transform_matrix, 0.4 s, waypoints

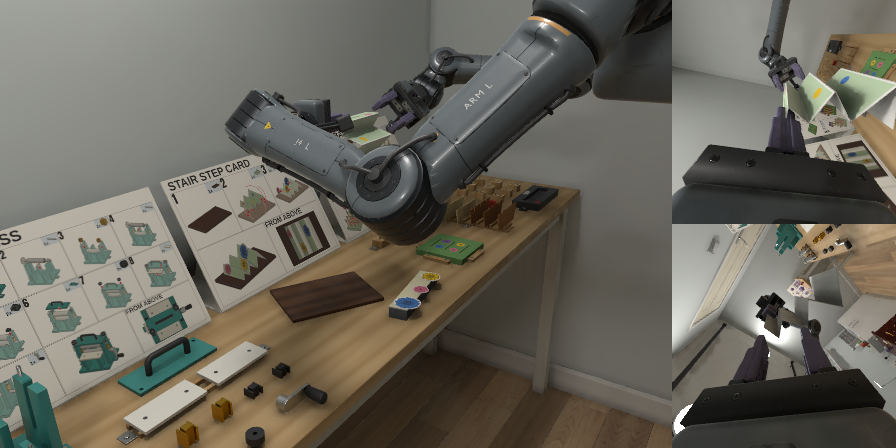R 529 -57 1180, -11 99 -9, -64 -14 -75, 46. L 534 101 1195, 11 -99 -4, -3 3 -100, 0. Base. Camera -124 979 1396, 57 -74 -35, -80 -60 -3
right matrix: 0.758 -0.643 -0.114 0.529 0.026 -0.144 0.989 -0.057 -0.652 -0.753 -0.092 1.180; gripper: 0.046
left matrix: -0.994 -0.032 0.108 0.534 -0.109 0.032 -0.994 0.101 0.028 -0.999 -0.035 1.195; gripper: 0.000
base: 0.000 0.000 0.000

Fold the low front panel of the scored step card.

right matrix: 0.977 -0.186 -0.106 0.499 0.008 -0.462 0.887 -0.041 -0.214 -0.867 -0.450 1.101
left matrix: -0.962 0.025 0.273 0.507 -0.269 0.108 -0.957 0.149 -0.054 -0.994 -0.097 1.132
